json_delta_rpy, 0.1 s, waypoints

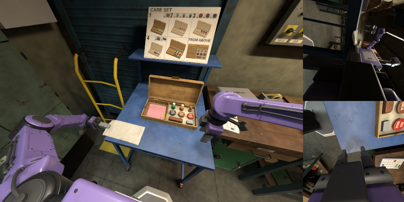R 422 -151 967, 0 0 -100, 100 1 0, 44. L 405 398 822, 2 -100 0, 0 0 100, 2. Base. Camera 129 23 1412, 69 20 -69, 27 -96 0

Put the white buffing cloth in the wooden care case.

{"right": {"position": {"x": 0.0, "y": -0.1, "z": -0.1}}, "left": {"position": {"x": 0.2, "y": -2.0, "z": 5.3}, "rotation": {"roll": 2.6, "pitch": 0.0, "yaw": 0.0}, "grip": 0.01}}
